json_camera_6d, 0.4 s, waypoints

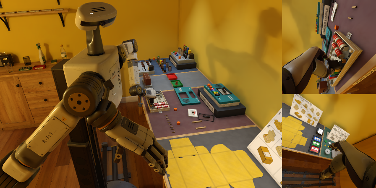R -4 169 524, 5 88 48, 99 3 -16, 96, tips 15 -12 123, 21 106 124, 4 106 125, -13 107 122, -28 104 102. L 83 37 1631, 8 32 94, -99 15 4, 15, tips 16 -26 125, 15 -67 125, 7 -45 63, -11 -43 56, -22 -42 51. Base. Camera 891, -5 -88 -48
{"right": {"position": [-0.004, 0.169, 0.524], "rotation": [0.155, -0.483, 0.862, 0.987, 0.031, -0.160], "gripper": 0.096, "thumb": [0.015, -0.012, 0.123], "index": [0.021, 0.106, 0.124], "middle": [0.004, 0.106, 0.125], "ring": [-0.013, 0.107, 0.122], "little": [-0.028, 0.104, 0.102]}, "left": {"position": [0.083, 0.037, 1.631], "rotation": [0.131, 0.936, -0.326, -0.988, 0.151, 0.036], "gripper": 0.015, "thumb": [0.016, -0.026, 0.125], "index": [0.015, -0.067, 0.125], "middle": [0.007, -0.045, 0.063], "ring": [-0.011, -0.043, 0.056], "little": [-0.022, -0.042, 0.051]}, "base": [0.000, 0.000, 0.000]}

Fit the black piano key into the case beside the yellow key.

{"right": {"position": [-0.004, 0.169, 0.524], "rotation": [0.155, -0.483, 0.862, 0.987, 0.031, -0.160], "gripper": 0.096, "thumb": [0.015, -0.012, 0.123], "index": [0.021, 0.106, 0.124], "middle": [0.004, 0.106, 0.125], "ring": [-0.013, 0.107, 0.122], "little": [-0.028, 0.104, 0.102]}, "left": {"position": [0.084, 0.045, 1.637], "rotation": [0.129, 0.935, -0.331, -0.989, 0.146, 0.024], "gripper": 0.000, "thumb": [0.016, -0.034, 0.123], "index": [0.016, -0.059, 0.123], "middle": [0.007, -0.045, 0.064], "ring": [-0.011, -0.043, 0.055], "little": [-0.021, -0.042, 0.051]}, "base": [0.000, 0.000, 0.000]}
